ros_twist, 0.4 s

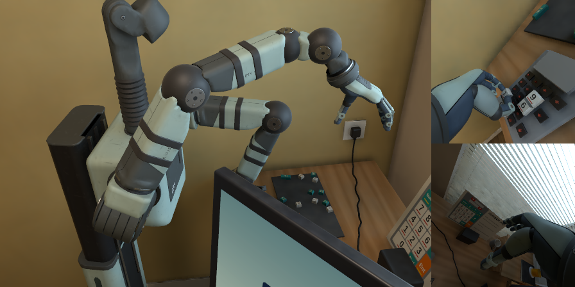R 562 15 564, 0 0 -100, 100 0 0, 81, tips 13 -10 103, 18 89 104, 3 90 105, -11 90 102. L 243 332 23, 2 0 -100, 27 -96 0, 7, tips 15 -25 91, 15 -52 92, 5 -38 53, -9 -36 47. Base. Camera 402 -822 1065, -16 81 -56, 99 16 -6

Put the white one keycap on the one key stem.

right_twist: {linear: {x: 0.000, y: 0.000, z: 0.000}, angular: {x: 0.00, y: 0.00, z: 0.00}}
right_gripper: {position: 0.081}
right_thumb: {thumb_x: 0.000, thumb_y: 0.000, thumb_z: 0.000}
right_index: {index_x: 0.000, index_y: 0.000, index_z: 0.000}
right_middle: {middle_x: 0.000, middle_y: 0.000, middle_z: 0.000}
right_ring: {ring_x: 0.000, ring_y: 0.000, ring_z: 0.000}
left_twist: {linear: {x: -0.001, y: -0.001, z: 0.005}, angular: {x: 0.00, y: 0.00, z: 0.00}}
left_gripper: {position: 0.010}
left_thumb: {thumb_x: 0.000, thumb_y: 0.003, thumb_z: 0.000}
left_index: {index_x: 0.000, index_y: -0.003, index_z: 0.000}
left_middle: {middle_x: 0.000, middle_y: 0.000, middle_z: 0.000}
left_ring: {ring_x: 0.000, ring_y: 0.000, ring_z: 0.000}
cmd_vel: {linear: {x: 0.000, y: 0.000}, angular: {z: 0.000}}
